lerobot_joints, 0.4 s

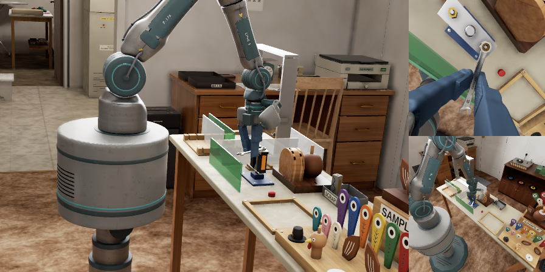R joints 26 31 126 -11 21 158, 413 -206 120, 0 -8 -100, 11 -99 8, 9. Torso joints 204. Base. Camera -861 -1468 658, 62 74 -26, 78 -63 7
{"j1.pos": 25.9, "j2.pos": 30.8, "j3.pos": 126.2, "j4.pos": -11.3, "j5.pos": 21.4, "j6.pos": 158.2, "grip.pos": 10, "t1.pos": 204.2, "forward.pos": 0.0, "left.pos": 0.0, "turn_left.pos": 0.0}

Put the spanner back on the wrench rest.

{"j1.pos": 25.9, "j2.pos": 30.1, "j3.pos": 126.3, "j4.pos": -10.9, "j5.pos": 22.1, "j6.pos": 157.3, "grip.pos": 0, "t1.pos": 204.2, "forward.pos": 0.0, "left.pos": 0.0, "turn_left.pos": 0.0}
